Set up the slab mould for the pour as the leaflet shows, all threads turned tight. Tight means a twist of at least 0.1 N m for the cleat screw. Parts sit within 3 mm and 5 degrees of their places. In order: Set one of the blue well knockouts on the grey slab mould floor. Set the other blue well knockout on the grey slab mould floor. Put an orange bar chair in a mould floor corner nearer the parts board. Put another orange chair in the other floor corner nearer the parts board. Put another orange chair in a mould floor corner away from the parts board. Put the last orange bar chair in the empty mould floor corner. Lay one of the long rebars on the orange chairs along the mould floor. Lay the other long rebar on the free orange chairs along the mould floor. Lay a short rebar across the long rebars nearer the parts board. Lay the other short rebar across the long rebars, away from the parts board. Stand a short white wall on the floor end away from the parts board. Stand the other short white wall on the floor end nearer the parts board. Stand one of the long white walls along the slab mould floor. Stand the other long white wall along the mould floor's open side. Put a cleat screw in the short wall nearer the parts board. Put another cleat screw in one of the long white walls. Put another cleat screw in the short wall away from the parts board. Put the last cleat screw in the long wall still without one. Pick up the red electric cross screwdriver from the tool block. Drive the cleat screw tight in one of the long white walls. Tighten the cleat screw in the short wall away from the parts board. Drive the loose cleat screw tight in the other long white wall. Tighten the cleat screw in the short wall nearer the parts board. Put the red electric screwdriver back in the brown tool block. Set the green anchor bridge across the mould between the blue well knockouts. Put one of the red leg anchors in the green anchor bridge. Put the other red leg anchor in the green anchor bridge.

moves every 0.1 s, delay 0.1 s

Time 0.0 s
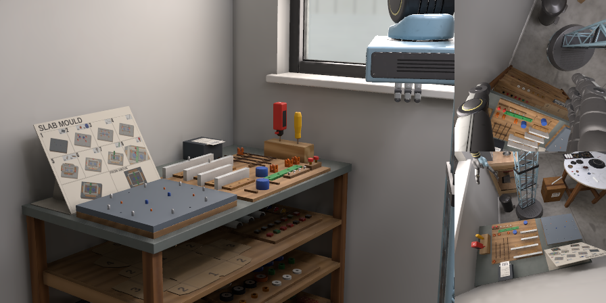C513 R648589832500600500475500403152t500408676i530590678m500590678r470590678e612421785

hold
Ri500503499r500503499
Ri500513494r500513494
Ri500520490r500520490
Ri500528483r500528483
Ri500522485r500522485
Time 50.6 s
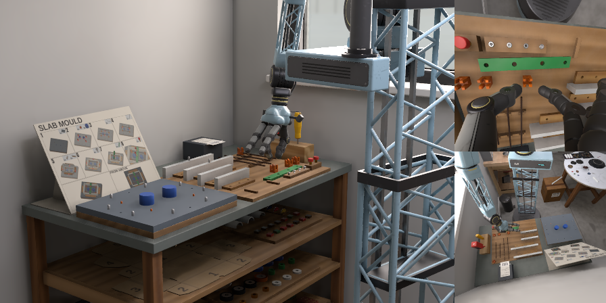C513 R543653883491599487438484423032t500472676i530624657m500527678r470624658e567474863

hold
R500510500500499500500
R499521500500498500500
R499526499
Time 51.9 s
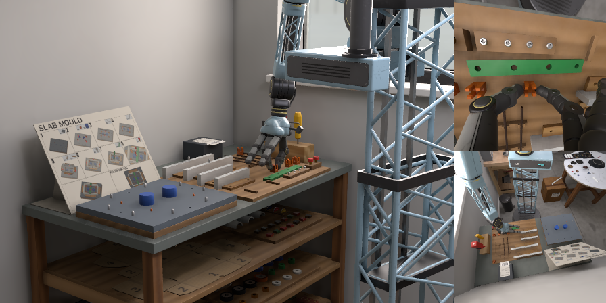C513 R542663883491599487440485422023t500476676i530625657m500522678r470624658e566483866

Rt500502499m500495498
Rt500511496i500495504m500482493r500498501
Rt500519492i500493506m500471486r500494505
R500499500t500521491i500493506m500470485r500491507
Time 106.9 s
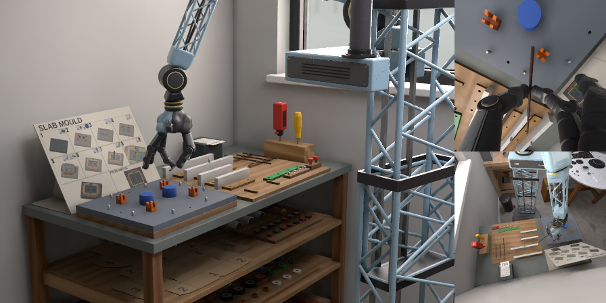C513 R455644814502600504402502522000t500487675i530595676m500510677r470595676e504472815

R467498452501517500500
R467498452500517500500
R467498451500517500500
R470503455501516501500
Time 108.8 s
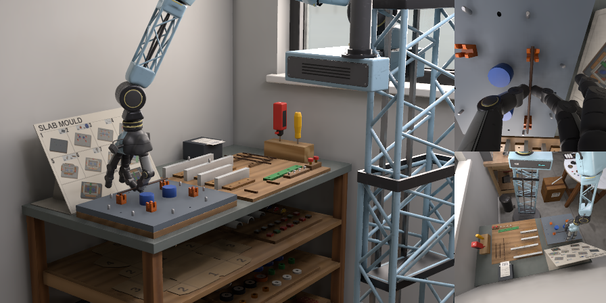C513 R431653780504600505421500561000t500487675i530595676m500510677r470595676e487484787

R500506501501501499500
R500508501e498508501
R500509500
R500509500
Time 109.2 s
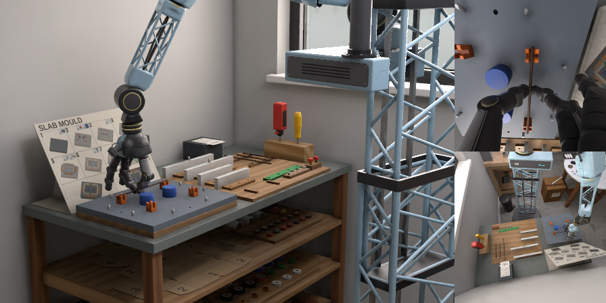C513 R430655780505600506421500561000t500487675i530595676m500510677r470595676e486486787

R500507500
R500504500
hold
hold
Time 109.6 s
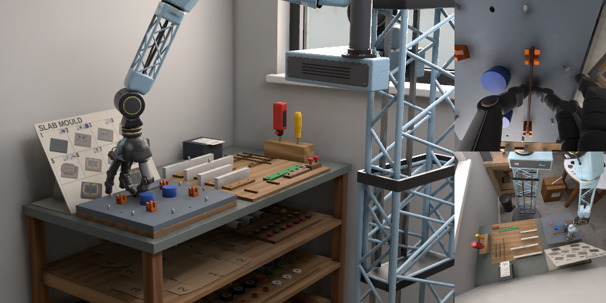C513 R430657780505600506421500561000t500487675i530595676m500510677r470595676e485489787

Rt500508497m500488495
Rt500499500m500499500
Rm500501500
Rt500499500
Rt500499500
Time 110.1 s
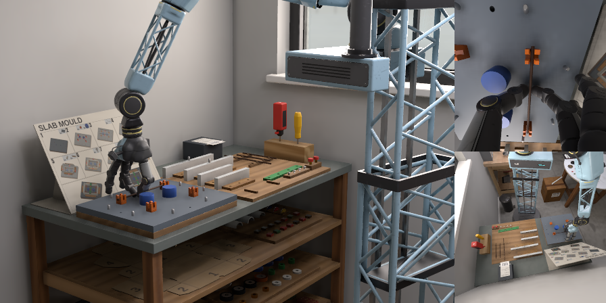C513 R430658780505600506421500561003t500486675i530595676m500512678r470595676e485489787

Rm500500499
Rt500496500m500503500
Rt500495500m500504500
Rt500495500m500503500
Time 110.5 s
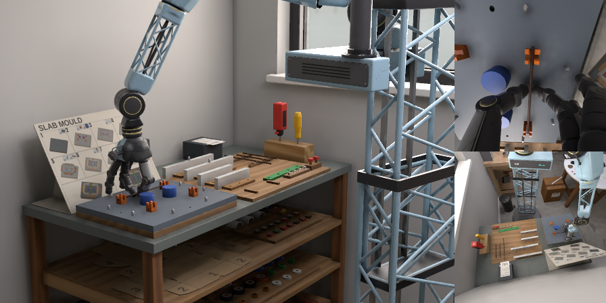C513 R430658780505600506421500561006t500484675i530595676m500514678r470595676e485489787

Rt500496500m500501500
Rt500497500
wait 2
Rt500497501i500530481m500502500r500530481
Rt500499501m500498500
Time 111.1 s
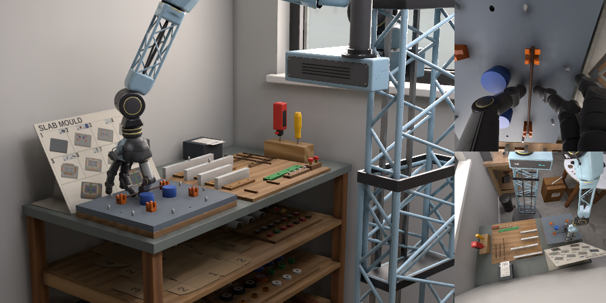C513 R430658780505600506421500561012t500480675i530595676m500516678r470595676e485489787

Rt500503499i500519488m500492497r500518488
R501501499t500508497i500498502m500486494r500500499
Rt500500501i500503497m500504501r500503497
Rt500498502
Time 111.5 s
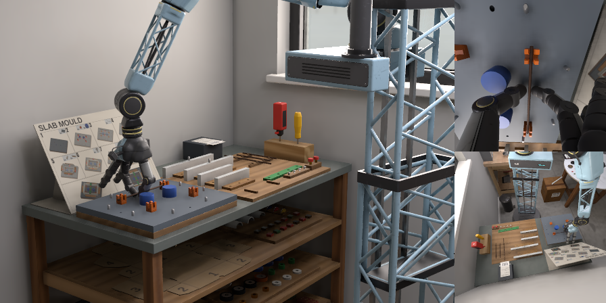C513 R430658780505600506421500561005t500482674i530620661m500510675r470618663e485489787

Ri500505496m500510504r500511491
Rt500497502i500505496m500504501
Rt500496502i500504496r500504496
R501494501i500502498
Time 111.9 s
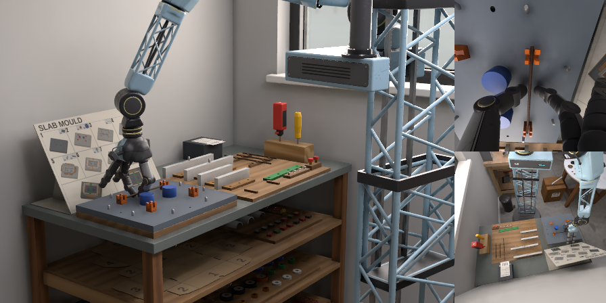C513 R431658780505600506421500561012t500482675i530623659m500517678r470624657e485489787

R502481502500499500500t500496502i500502498
R507474511500496500500t500501500m500498500
R516478524499492500500t500506498i500501499m500492498r500496503
R525488537499488500500t500503499i500503498m500499500r500500501
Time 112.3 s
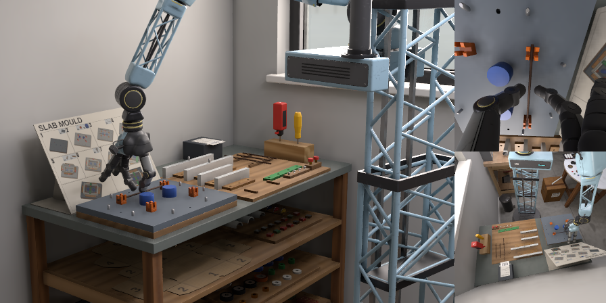C513 R432652781504600506420500560016t500479677i530622659m500518678r470625656e487483788

R530495544499485500500t500501500i500504496
R532498546499484500500t500499500i500503497m500503501
R533499546499484500500e522493541
R533499546500485500500t500499500e524494541
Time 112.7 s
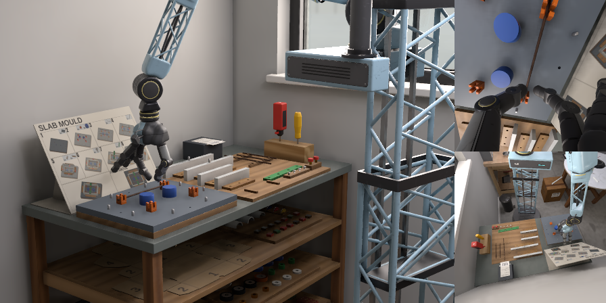C513 R443648798503600505410501543011t500482676i530625657m500516678r470625657e495477801

R533499547500485499500e525494539
R532500546499484499500
R532499547499484500500
R533500547499484500500
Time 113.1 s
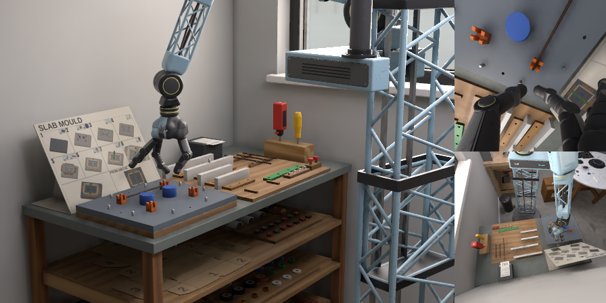C513 R456648816502600505402501521012t500482676i530625657m500516678r470625657e505475818

R533499547500485500500
R532499546500485500500
R532499546500484499500e538502540
R533499547499484499500e542504541
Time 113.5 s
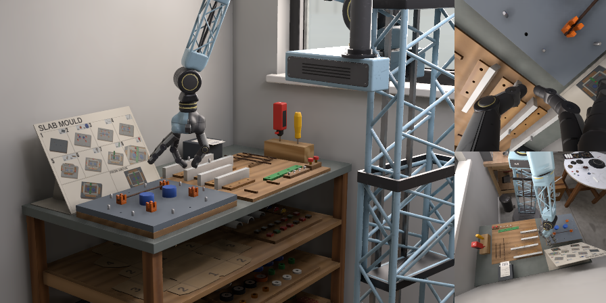C513 R471648838501600504400501496012t500481676i530625657m500516678r470625657e522474837

R533499548499485500500e543504538
R533500547500485500500e544504535
R532499545500484500500e545507534
R533499546499484500500
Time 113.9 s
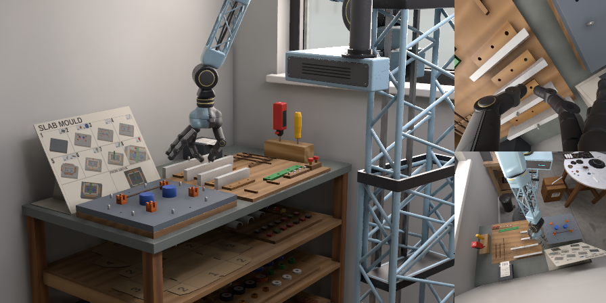C513 R483647854501600503403501476012t500481676i530625657m500516678r470625657e535475848

R533499547499485500500
R533500547500485500500
R533499547500484500500
R532499546500484500500e549514523
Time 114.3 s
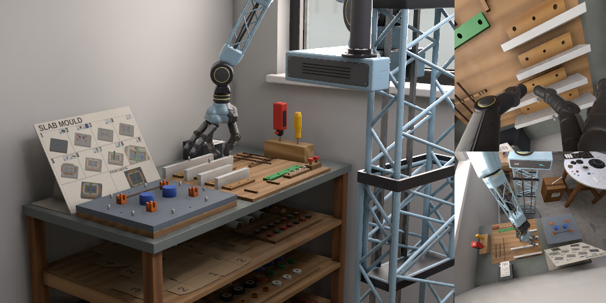C513 R497647873500600502411501455012t500481676i530625657m500516678r470625657e555479861

R533499547500484500500
R533500546500484500500
R533499546500485500500
R532501545500486499500
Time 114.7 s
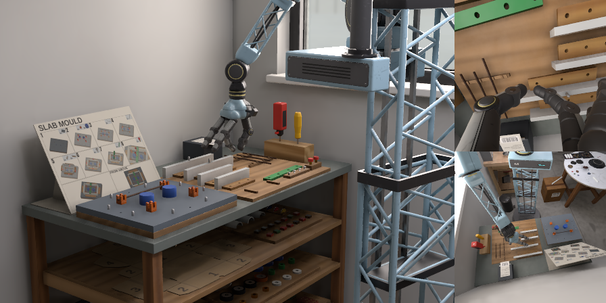C513 R510647892500600501424501435012t500481676i530625657m500516678r470625657e575484869

R531505543500487499500e537521511
R524510535500490500500
R518516525500494500500
R510515514
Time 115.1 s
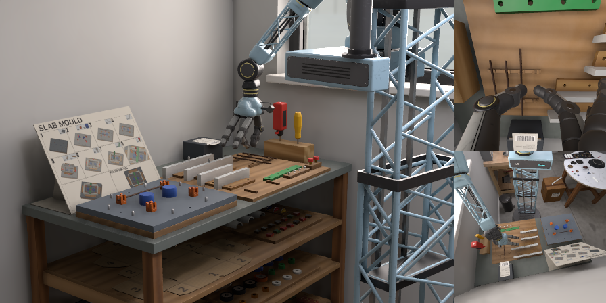C513 R522649909500600500437500422012t500481676i530625657m500516678r470625657e590493874

hold
R501502501
hold
hold
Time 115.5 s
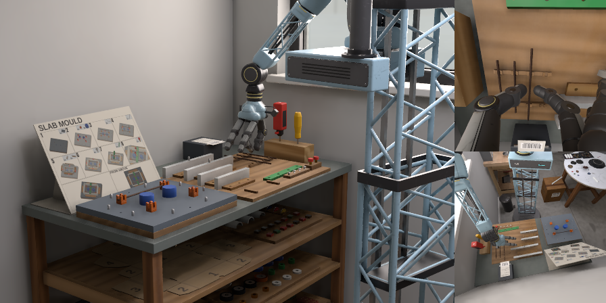C513 R525653913500600500439500421012t500481676i530625657m500517678r470625657e592497875

R491506506
R483513512
R478519515
R479521514
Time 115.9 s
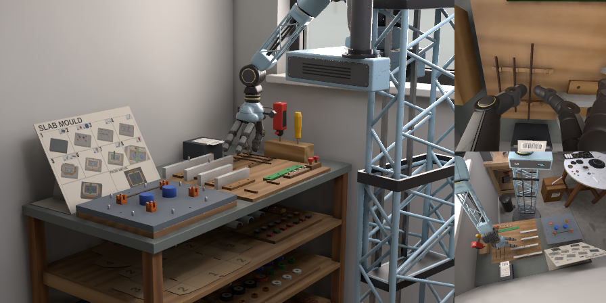C513 R521655915500600500439500421012t500481676i530625657m500516678r470625657e589501875

R486521510
R493520505
R498513502
R499505501
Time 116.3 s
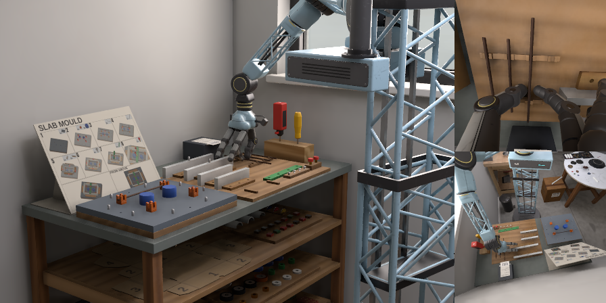C513 R515664919500600500439500421012t500481676i530625657m500517678r470625657e583512876

Rt500501500m500498500
R500501500t500504500m500495500
hold
Rt500504500m500495500
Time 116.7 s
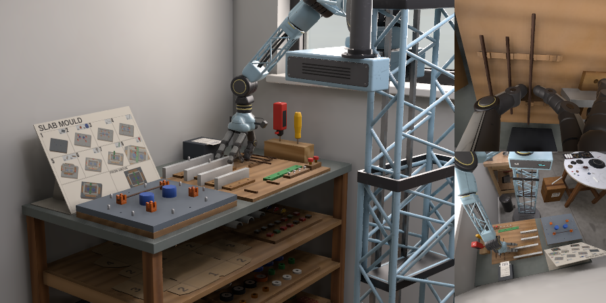C513 R515665920500600500439500421009t500482675i530625657m500515678r470625657e583513876

Rt500504500m500495500
Rt500501500m500499500
Rt500505498i500497502m500491496r500498502
Rt500511495i500493506m500482491r500493506
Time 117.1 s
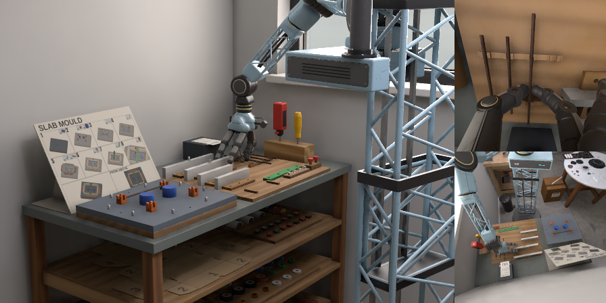C513 R515665920500600500439500421003t500485676i530625657m500512679r470625657e583513876

R500500499t500516492i500493506m500475486r500493506
R500492499t500515493i500492506m500476487r500492506e505497501
R500483500t500515493i500492506m500476488r500492506
R500477500i500492506r500492506
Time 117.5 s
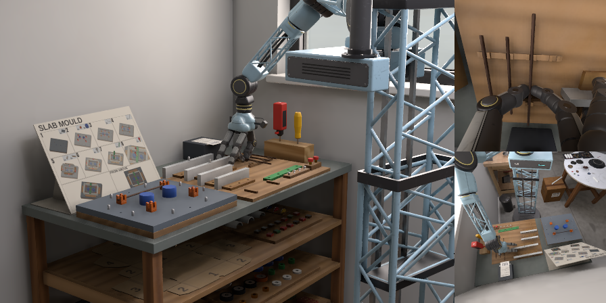C513 R515663920500600501439501421000t500487675i530616664m500510677r470616664e584511876

R500479499i500492505r500492505
R500487500i500492505r500492505
R500496500i500492505r500492505
Ri500492505r500492505
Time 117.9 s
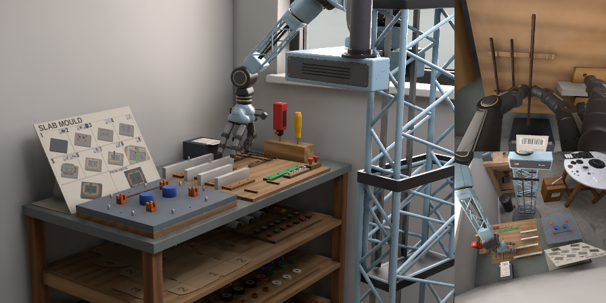C513 R515657919500600501439501421000t500487675i530607670m500510677r470608670e585506875

Ri500492504r500492504
R500498499
R498489493500499500500i500496502r500496502
R495480486500497500500i500497501r500496501
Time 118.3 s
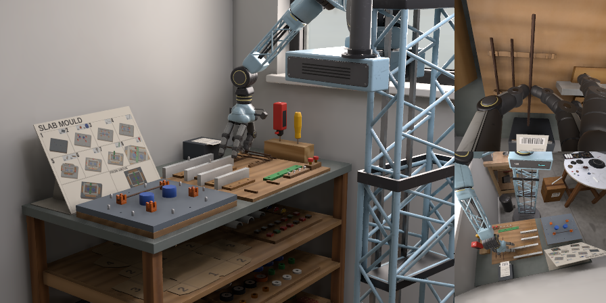C513 R515656919500600500439500421000t500487675i530598675m500510677r470598675e585506875

R488480471500493500500
R484488457500488500500
R480495449499485500500e487481494
R480497448499485499500e484486494
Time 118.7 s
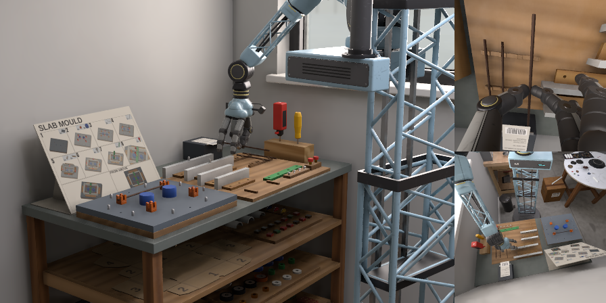C513 R511650909500600501447500415000t500487675i530595676m500510677r470594676e583497874

R480499447500485499500e482489494
R480499447500484500500e478487492
R479499446499484500500e475487491
R480499447499484500500e475490491
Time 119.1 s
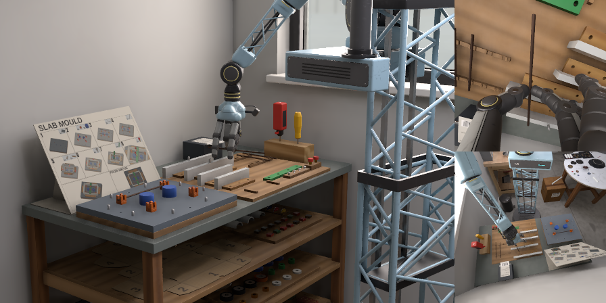C513 R503649887500600501467501406000t500487675i530595676m500510677r470594676e575491871

R480499447499484500500e473492490
R481499447500485500500e472493489
R480498447500485500500e471493488
R480499447500484500500e471495488
